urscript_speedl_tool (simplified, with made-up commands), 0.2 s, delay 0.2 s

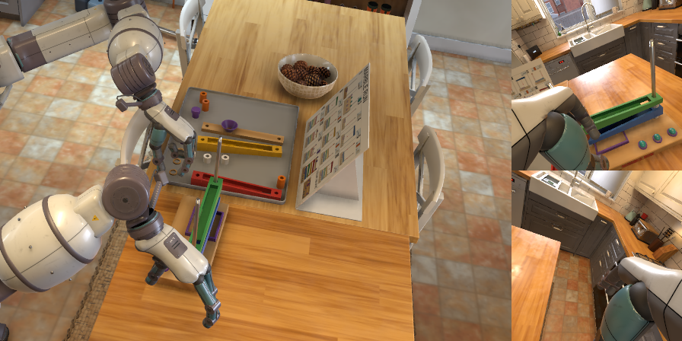R -14 1057 831, 0 100 0, 85 0 -53, 119, tips 21 -14 152, 30 130 154, 6 130 155. L -73 1153 1306, -2 98 -20, -99 1 14, 15, tips 21 -33 154, 23 -84 154, 9 -54 93. Base. Camera 1345, 8 65 75, 99 -12 0

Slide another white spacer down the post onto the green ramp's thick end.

right: speedl(in_tool([0.000, 0.000, 0.000, 0.00, 0.00, 0.00]), a=5)
right: rq_move(0)
right: set_thumb([0.000, 0.000, 0.000])
right: set_index([0.000, 0.000, 0.000])
right: set_middle([0.000, 0.000, 0.000])
left: speedl(in_tool([-0.232, -0.075, 0.037, 0.01, 0.28, -0.06]), a=5)
left: rq_move(221)
left: set_thumb([0.000, 0.000, 0.000])
left: set_index([0.000, 0.000, 0.000])
left: set_middle([0.000, 0.000, 0.000])
set_base([0.000, 0.000, 0.00])
